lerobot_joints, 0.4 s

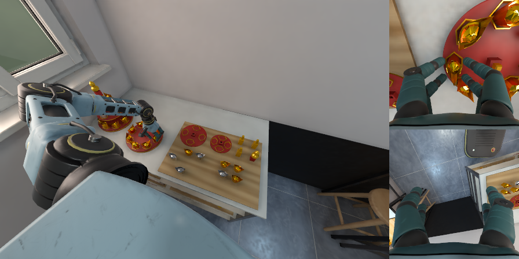R joints 137 102 -112 134 -80 113 126, 300 -368 1121, 0 0 -100, 0 100 0, 112, tips 19 -66 131, 19 66 131, -19 66 131, -19 -66 131. L joints 42 89 -80 96 -97 52 114, 337 500 816, 0 0 -100, -24 97 0, 31, tips 19 23 131, 19 -24 131, -19 -23 131, -19 23 131. Torso joints 761. Base. Head 36 52. Camera 113 45 1454, 50 36 -79, 59 -81 0
{"right_j1.pos": 136.6, "right_j2.pos": 102.3, "right_j3.pos": -112.4, "right_j4.pos": 134.2, "right_j5.pos": -79.8, "right_j6.pos": 112.6, "right_j7.pos": 125.9, "right_grip.pos": 100, "right_thumb_x.pos": 18.6, "right_thumb_y.pos": -65.9, "right_thumb_z.pos": 131.1, "right_index_x.pos": 18.6, "right_index_y.pos": 65.8, "right_index_z.pos": 131.2, "right_middle_x.pos": -18.6, "right_middle_y.pos": 65.8, "right_middle_z.pos": 131.2, "right_ring_x.pos": -18.6, "right_ring_y.pos": -65.8, "right_ring_z.pos": 131.2, "left_j1.pos": 41.9, "left_j2.pos": 88.8, "left_j3.pos": -80.4, "left_j4.pos": 96.2, "left_j5.pos": -96.5, "left_j6.pos": 51.7, "left_j7.pos": 113.8, "left_grip.pos": 27, "left_thumb_x.pos": 18.6, "left_thumb_y.pos": 23.2, "left_thumb_z.pos": 130.8, "left_index_x.pos": 18.6, "left_index_y.pos": -23.6, "left_index_z.pos": 130.8, "left_middle_x.pos": -18.6, "left_middle_y.pos": -22.6, "left_middle_z.pos": 131.0, "left_ring_x.pos": -18.6, "left_ring_y.pos": 22.9, "left_ring_z.pos": 130.9, "t1.pos": 760.9, "forward.pos": 0.0, "left.pos": 0.0, "turn_left.pos": 0.0, "pan.pos": 35.9, "tilt.pos": 52.0}

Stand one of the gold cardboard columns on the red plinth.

{"right_j1.pos": 136.6, "right_j2.pos": 102.1, "right_j3.pos": -112.5, "right_j4.pos": 134.1, "right_j5.pos": -79.8, "right_j6.pos": 112.5, "right_j7.pos": 125.9, "right_grip.pos": 100, "right_thumb_x.pos": 18.6, "right_thumb_y.pos": -65.8, "right_thumb_z.pos": 131.2, "right_index_x.pos": 18.6, "right_index_y.pos": 65.7, "right_index_z.pos": 131.2, "right_middle_x.pos": -18.6, "right_middle_y.pos": 65.7, "right_middle_z.pos": 131.2, "right_ring_x.pos": -18.6, "right_ring_y.pos": -65.7, "right_ring_z.pos": 131.2, "left_j1.pos": 45.5, "left_j2.pos": 90.9, "left_j3.pos": -75.0, "left_j4.pos": 106.2, "left_j5.pos": -98.7, "left_j6.pos": 61.4, "left_j7.pos": 117.3, "left_grip.pos": 31, "left_thumb_x.pos": 18.6, "left_thumb_y.pos": 24.4, "left_thumb_z.pos": 130.7, "left_index_x.pos": 18.6, "left_index_y.pos": -25.3, "left_index_z.pos": 130.7, "left_middle_x.pos": -18.6, "left_middle_y.pos": -24.9, "left_middle_z.pos": 130.9, "left_ring_x.pos": -18.6, "left_ring_y.pos": 24.9, "left_ring_z.pos": 130.8, "t1.pos": 760.9, "forward.pos": 0.0, "left.pos": -0.1, "turn_left.pos": 0.0, "pan.pos": 35.8, "tilt.pos": 52.0}
